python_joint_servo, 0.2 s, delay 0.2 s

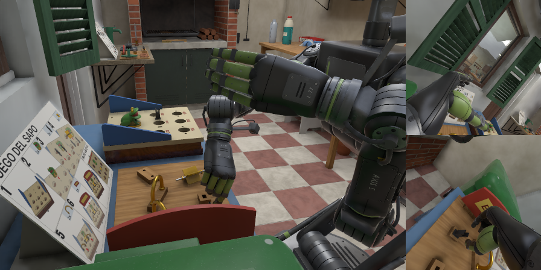R joints 62 1 -62 77 59 -67 -35, 510 146 86, 31 0 -95, -4 100 -1, 18, tips 15 23 125, 15 70 125, 6 43 74, -10 40 66, -22 39 60. L joints 43 21 28 108 80 -82 48, 492 267 429, 19 -98 -5, -94 -17 -29, 96, tips 15 12 123, 21 -106 124, 4 -106 125, -13 -107 122, -28 -104 102. Torso joints 306. Base. Camera 660 710 518, -19 -89 -41, -98 21 1
right.servo_j([1.089, 0.016, -1.086, 1.346, 1.034, -1.171, -0.612])
right.gripper.move(0.018)
right.move_thumb(0.015, 0.023, 0.125)
right.move_index(0.015, 0.070, 0.125)
right.move_middle(0.006, 0.043, 0.074)
right.move_ring(-0.010, 0.040, 0.066)
right.move_little(-0.022, 0.039, 0.060)
left.servo_j([0.755, 0.361, 0.489, 1.886, 1.391, -1.439, 0.845])
left.gripper.move(0.096)
left.move_thumb(0.015, 0.012, 0.123)
left.move_index(0.021, -0.106, 0.124)
left.move_middle(0.004, -0.106, 0.125)
left.move_ring(-0.013, -0.107, 0.122)
left.move_little(-0.028, -0.104, 0.102)
torso.move(0.306)
base.move(0.000, 0.000, 0.000)

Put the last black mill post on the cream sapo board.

right.servo_j([1.081, 0.019, -1.086, 1.346, 1.031, -1.160, -0.614])
right.move_index(0.016, 0.070, 0.125)
right.move_little(-0.021, 0.039, 0.060)
